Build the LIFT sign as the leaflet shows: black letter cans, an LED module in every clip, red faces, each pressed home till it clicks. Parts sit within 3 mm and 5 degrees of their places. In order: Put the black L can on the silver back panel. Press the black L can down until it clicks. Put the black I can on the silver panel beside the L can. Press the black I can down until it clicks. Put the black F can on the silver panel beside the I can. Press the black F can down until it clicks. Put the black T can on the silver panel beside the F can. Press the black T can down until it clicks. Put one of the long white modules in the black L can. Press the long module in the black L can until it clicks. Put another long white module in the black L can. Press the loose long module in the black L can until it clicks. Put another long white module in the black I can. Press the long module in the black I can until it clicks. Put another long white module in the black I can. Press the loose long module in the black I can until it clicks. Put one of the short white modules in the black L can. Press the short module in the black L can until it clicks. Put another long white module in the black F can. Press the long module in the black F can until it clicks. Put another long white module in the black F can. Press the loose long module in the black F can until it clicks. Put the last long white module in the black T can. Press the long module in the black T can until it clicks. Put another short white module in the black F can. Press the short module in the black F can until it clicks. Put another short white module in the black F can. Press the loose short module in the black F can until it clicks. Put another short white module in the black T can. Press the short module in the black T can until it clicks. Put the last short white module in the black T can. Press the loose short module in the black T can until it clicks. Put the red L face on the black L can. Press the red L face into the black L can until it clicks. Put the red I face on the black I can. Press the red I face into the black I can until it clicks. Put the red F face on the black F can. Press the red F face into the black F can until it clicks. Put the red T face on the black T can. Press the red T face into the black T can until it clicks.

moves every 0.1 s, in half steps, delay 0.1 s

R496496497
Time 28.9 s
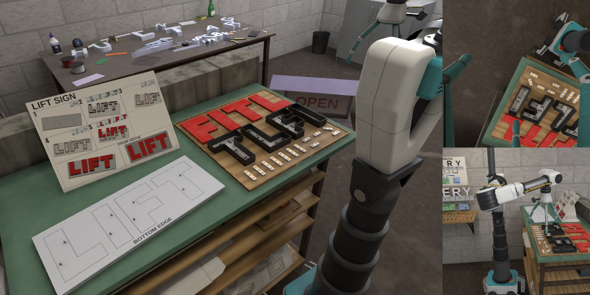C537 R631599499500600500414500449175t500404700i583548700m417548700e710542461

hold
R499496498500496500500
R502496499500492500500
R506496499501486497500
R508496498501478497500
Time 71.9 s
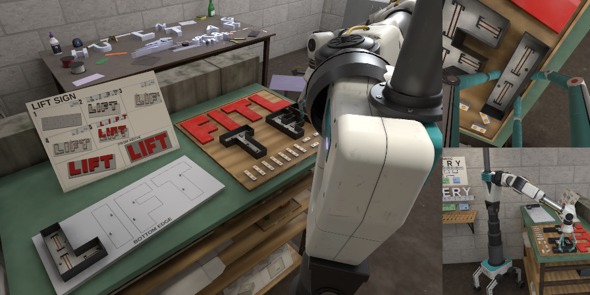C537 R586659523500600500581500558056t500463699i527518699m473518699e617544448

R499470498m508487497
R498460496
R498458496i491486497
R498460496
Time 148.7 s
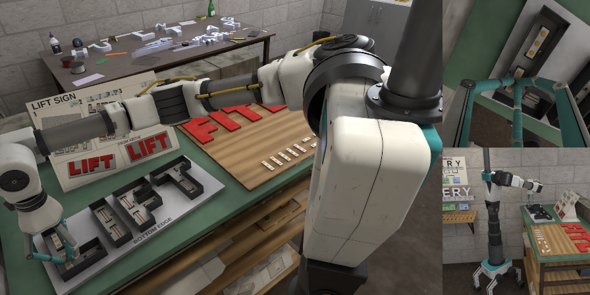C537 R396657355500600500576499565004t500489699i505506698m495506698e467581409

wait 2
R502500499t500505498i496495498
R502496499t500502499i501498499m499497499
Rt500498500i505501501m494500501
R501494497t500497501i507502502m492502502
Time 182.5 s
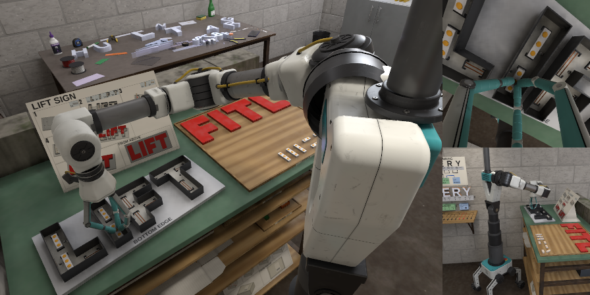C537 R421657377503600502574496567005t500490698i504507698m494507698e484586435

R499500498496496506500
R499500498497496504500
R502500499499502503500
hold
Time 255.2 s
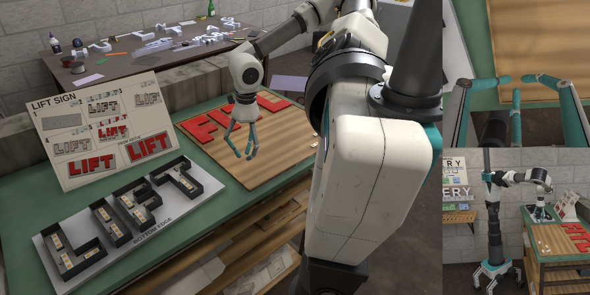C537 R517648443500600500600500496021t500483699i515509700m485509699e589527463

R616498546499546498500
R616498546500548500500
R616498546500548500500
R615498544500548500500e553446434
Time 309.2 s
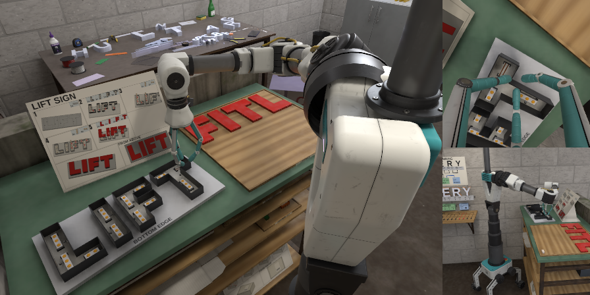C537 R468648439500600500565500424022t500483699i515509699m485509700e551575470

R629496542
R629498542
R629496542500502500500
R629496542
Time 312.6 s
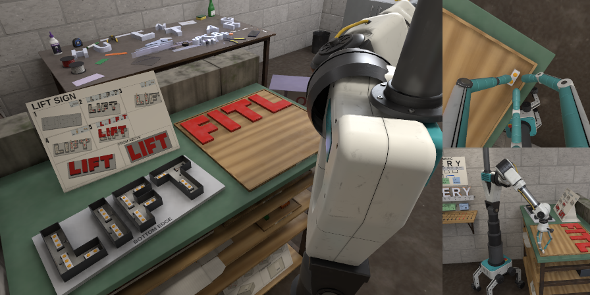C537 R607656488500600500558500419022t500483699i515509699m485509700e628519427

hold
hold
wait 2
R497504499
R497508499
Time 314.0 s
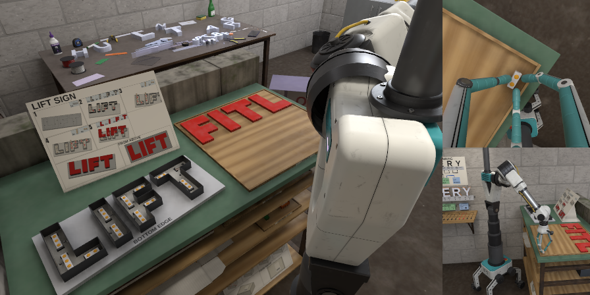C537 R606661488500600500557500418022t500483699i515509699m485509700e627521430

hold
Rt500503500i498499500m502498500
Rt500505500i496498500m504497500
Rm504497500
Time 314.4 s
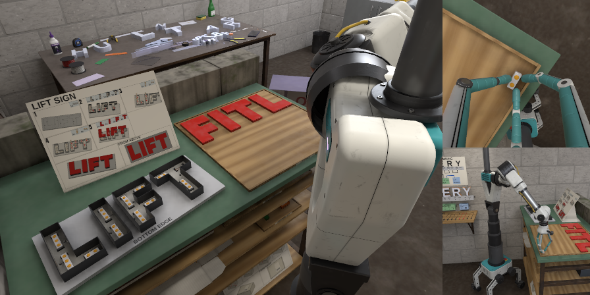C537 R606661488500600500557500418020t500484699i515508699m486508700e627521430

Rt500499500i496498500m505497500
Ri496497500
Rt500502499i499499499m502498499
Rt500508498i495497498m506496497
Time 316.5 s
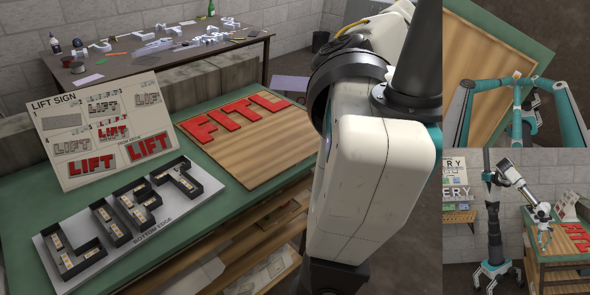C537 R606654488500600500557500418005t500489699i506505698m495505698e627516427

R466466490500498500500e494486501
R450468484e487484506
R437472480e480482514
R421480474e474482524
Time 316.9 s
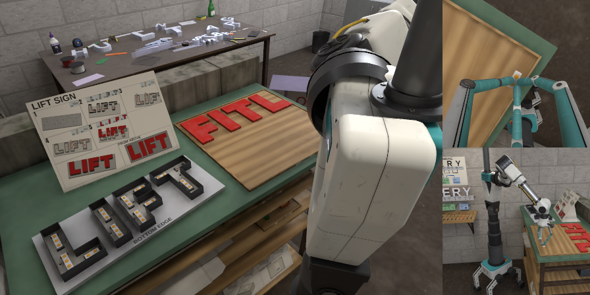C537 R600649486500600500558500419005t500489699i506505698m495505698e625512426

R410486470500498500500e467482532
R397492468e459484540
R389496465e454486547
R379498461498498501500e447490555
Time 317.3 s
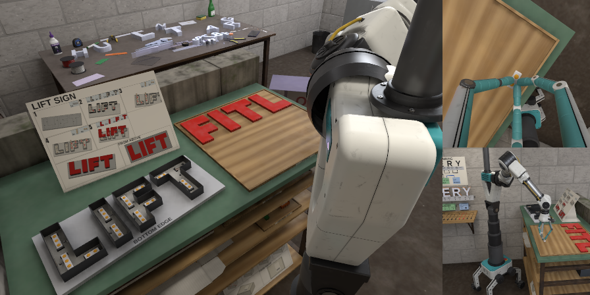C537 R584647481500600500559500419005t500489699i506505698m495505698e618507431

R373498459498498501500e441492558
R371498458500496500500e438498559
R370498457e436504560
R370498457500498500500e437512562
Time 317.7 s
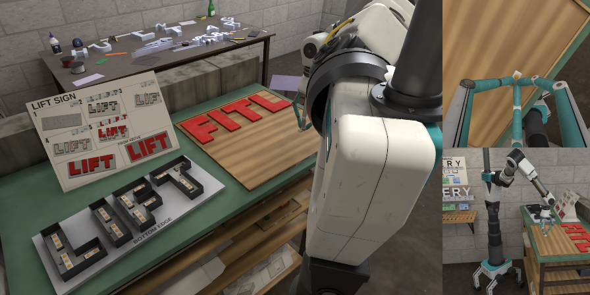C537 R563647475500600500560500420005t500489699i506505698m495505698e607504441

R370498457498498501500e437520562
R370498457e439530561
R368498457500496500500e440540560
R370498457e443552561
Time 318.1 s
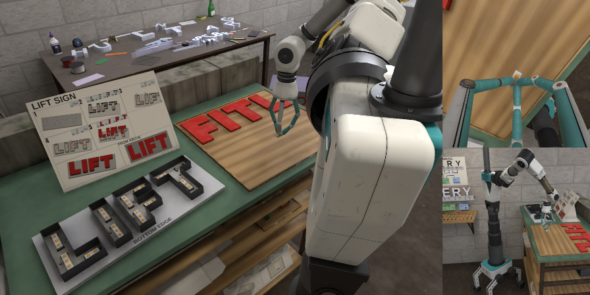C537 R541647467500600499561499421005t500489699i506505698m495505698e596507451

R370498457
R371498458501498502500
R370498457
R373498458501496502500
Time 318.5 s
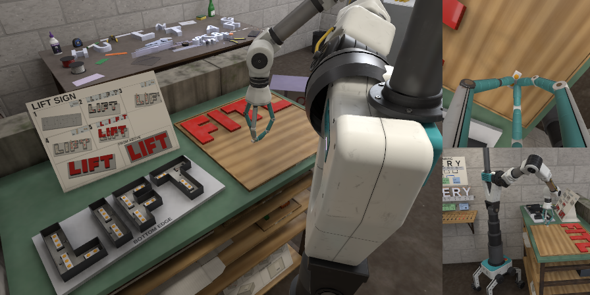C537 R518647460500600500562500422004t500489699i505505698m495505697e586519461

R372498456
R373498458
R373498458500498500500
R375498458500498500500
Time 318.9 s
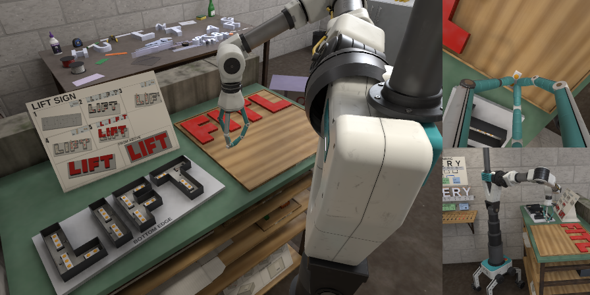C537 R496647453500600500564500423004t500489699i505505697m496505697e575544470

R382498459
R390496462501498502500
R400496464e406612490
R411496468503498501500e412582487
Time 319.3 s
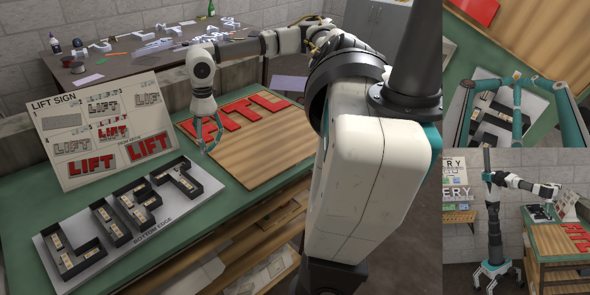C537 R476647447500600499565499424004t500489699i505505697m496505697e559571471

R422498471502498499500
R435500476
R446502480
R458506483501498502500
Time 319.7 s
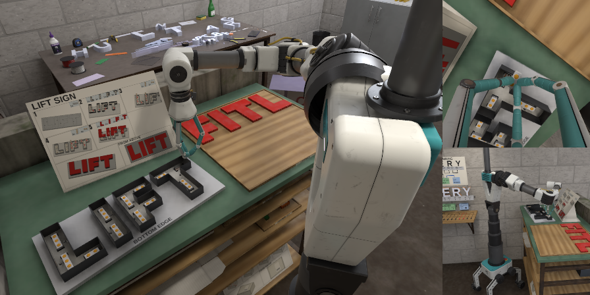C537 R462647442501600499565499424004t500489699i505505697m496505697e546581468

R469510486
R482512491
R491510495
hold
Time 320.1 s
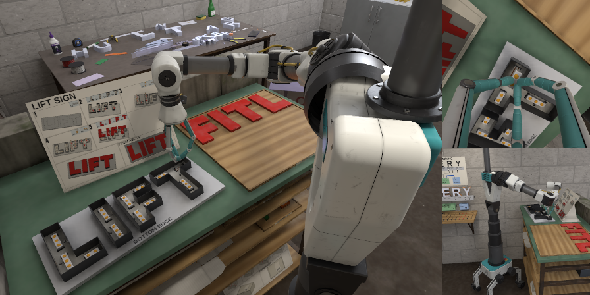C537 R457649441500600500566500425004t500489699i505505697m496505697e542584467

hold
hold
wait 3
R505498497
R507498496
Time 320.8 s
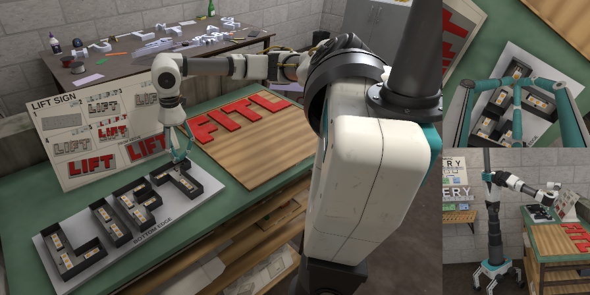C537 R457650441500600500566500425004t500489699i505505697m496505697e542584467

hold
R503496496
hold
hold
R502506499499500498500
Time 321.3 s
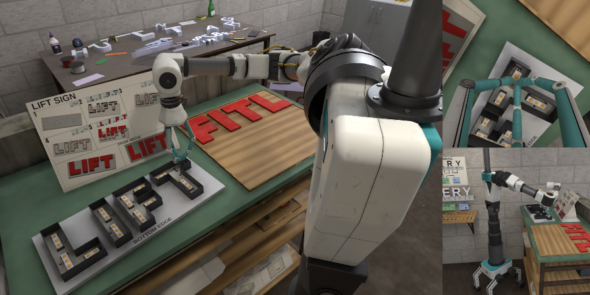C537 R457650441500600500566500425004t500489699i505505697m496505697e542584467

R502516499498500496500
R502526499496500495500
R502528499
R502524499496500497500
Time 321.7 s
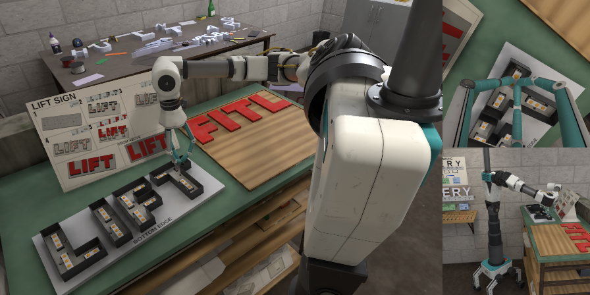C537 R458653441502600498566497425004t500489699i505505697m496505697e542586466

R502518499
R501510497
R501506497
R503502496500500500500
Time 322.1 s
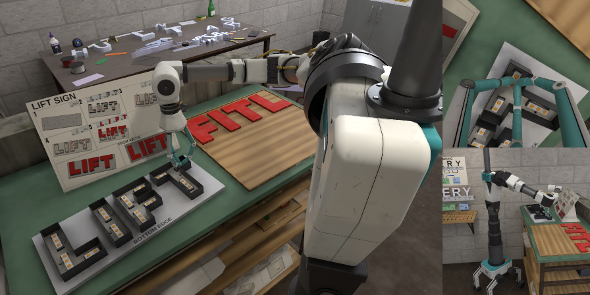C537 R458656441503600497566496425004t500489699i505505697m496505697e542587466

R501500497
R499500494
R496500493
R495500494
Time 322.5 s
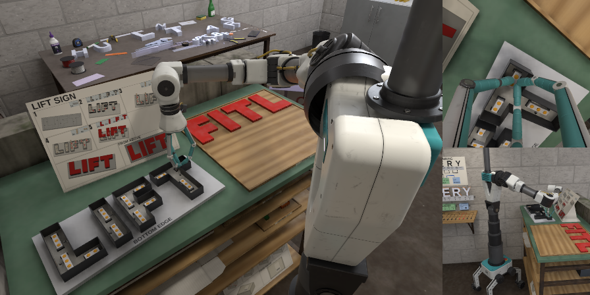C537 R457657441503600497566496425004t500488699i505505697m496505697e541587465

R496500497
R498498501500496500500
R499498503
R499498503501500502500
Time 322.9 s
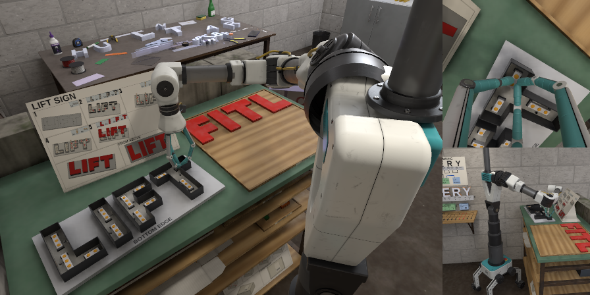C537 R457657441503600497567496426004t500489699i506505697m496505697e541587465

R500500500504508503500
R502500499504504505500
R504500498504496505500
R503500496504496503500
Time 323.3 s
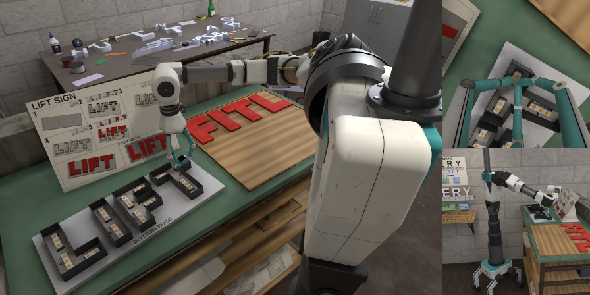C537 R457657441501600498566498425004t500489698i505506698m496506697e542587466

R503500496503502501500
hold
R503500496500502500500
hold
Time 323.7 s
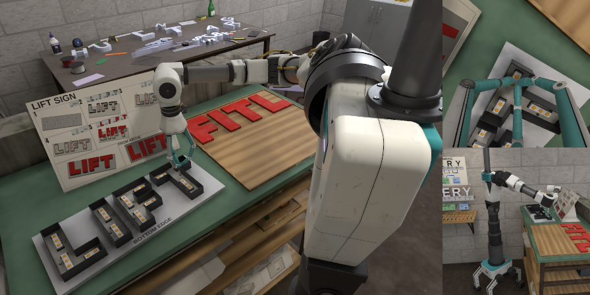C537 R457657441501600500565499424004t500489698i506506698m496506697e542587466

hold
R503498496
R503496496t500504499i498496499m501496499
R501494497t500500501i503499501m496499501
R501492497t500497501i507502502m492501502
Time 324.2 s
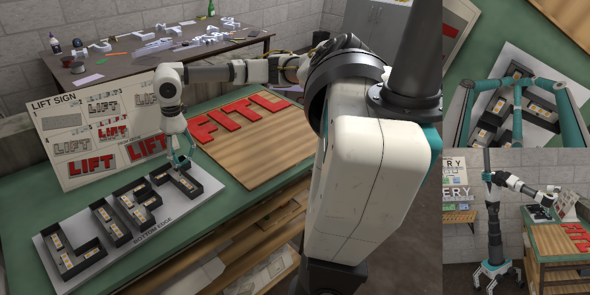C537 R457657441501600499566499424004t500489698i506505698m495505697e542587466

R502490499t500497501i507502502m492502502
R502488499501498502500t500499500i500499501m497501501
R502488499t500500501m499501500
R500490500t500501500i496497500
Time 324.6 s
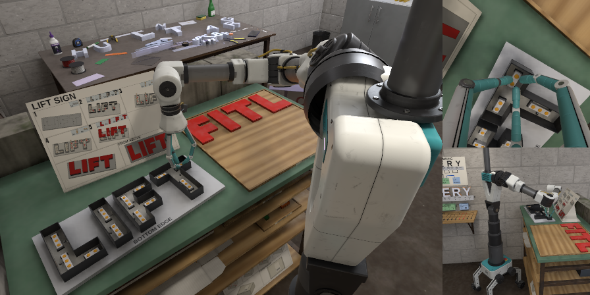C537 R457656441500600499566499425013t500486699i510506700m488507699e543586466

Rt500499500i496498500
R497498499t500500499i496498500
R499502498i495498500
R501504497t500502500i498499499m502499500
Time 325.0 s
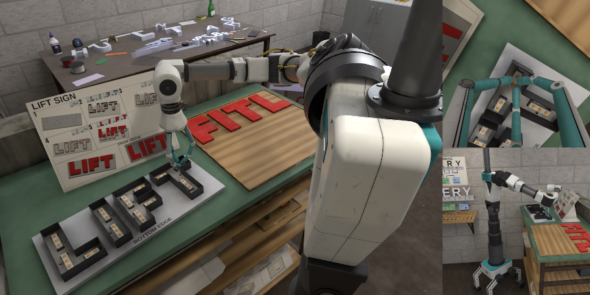C537 R457655442500600500566500425009t500486699i505503700m488507699e542586466

R501506497t500506499i494496497m507496498
R501510497t500504500i499499500m503498500
R501512497t500504500m503498501
R503516496t500503501m502499501
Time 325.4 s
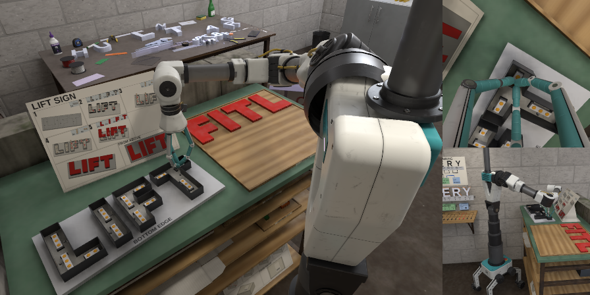C537 R457657442500600500566500425002t500490699i502501699m491505699e542586466

R504518498t500504500m503498501
R502522499t500506500m504498501
R502522499
Rt500506499
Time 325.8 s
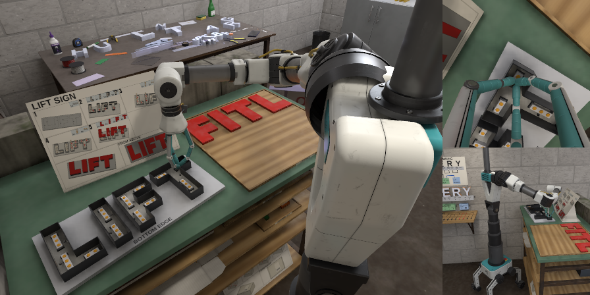C537 R456657441499600500566500425001t500492700i503502699m493505699e542587466

Rt500502499m504497500
R504524498501500497500i500500501m504496500
hold
hold
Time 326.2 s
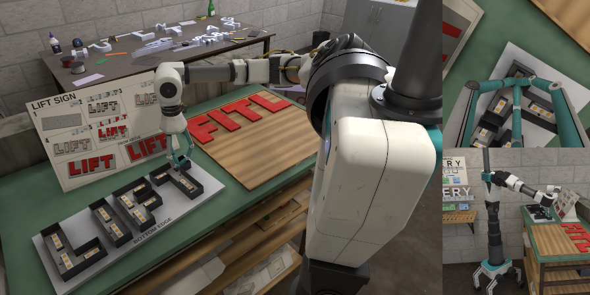C537 R456657441499600500566500425001t500492700i504501699m493505699e542587466

hold
R504514500
R504502500t500502499i500501500m500499500
R504480500t500493500i509506501m492504501
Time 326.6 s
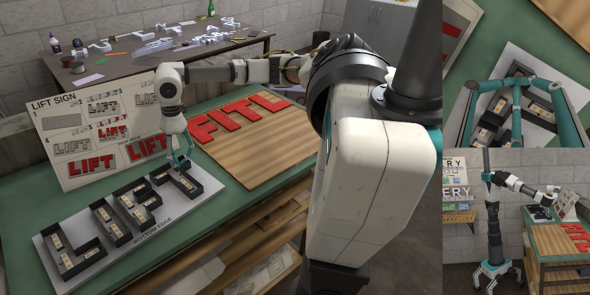C537 R456657441499600500566500425001t500492700i504501699m493505699e542587466

R505458502t500476500i524515501m478512501
R514444511500496500500t500465500i533519500m470517500
R527448524500490500500t500467499i526515499m476514499
R550468549500482500500t500476499i514508499
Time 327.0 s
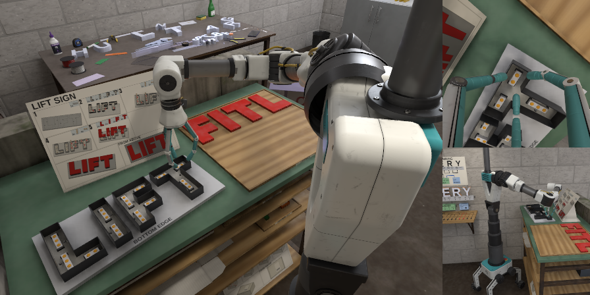C537 R458650443500600500568500426068t500459700i535520700m465520700e544583467

R568482567500476500500t500494500
R585492583500472500500t500501501
R593494590500468500500
R596496596500466500500t500502500
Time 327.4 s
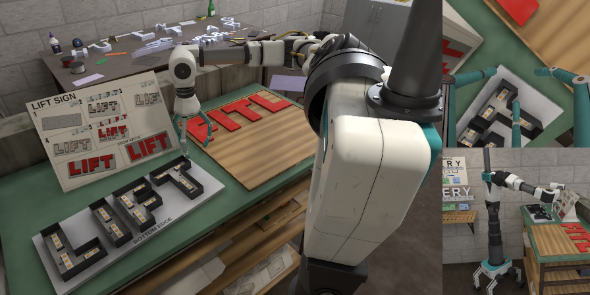C537 R471648457500600500578500438078t500454700i539522699m461523699e559570471

R596496596500466500500
R596496598500466500500
R595496598500466500500
R595496598502466499500
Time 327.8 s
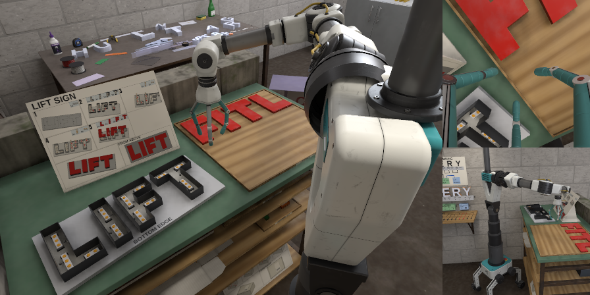C537 R488648474500600499590499456077t500455700i539522699m461523699e573549471

R596498598503466501500
R596498596501466502500
R596496598501466502500
R596496598500466500500
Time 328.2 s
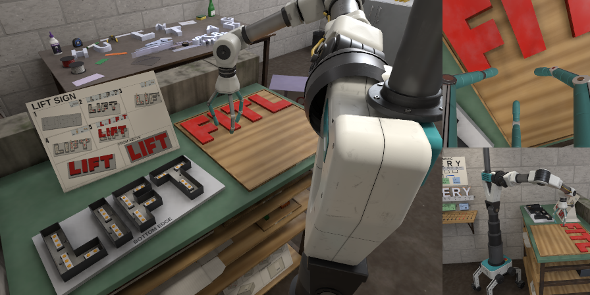C537 R504648491500600500597500475077t500455700i539522699m461523699e579533467

R596496598500466500500
R596498598500466500500
R596498598500464500500
R598498597502464499500
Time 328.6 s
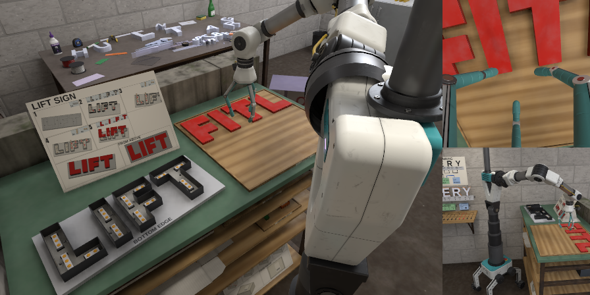C537 R520648509500600499600500495077t500455700i539522699m461523699e583528465

R596496596502464499500
R596496596503466501500
R596498596503466501500
R595502594502466499500
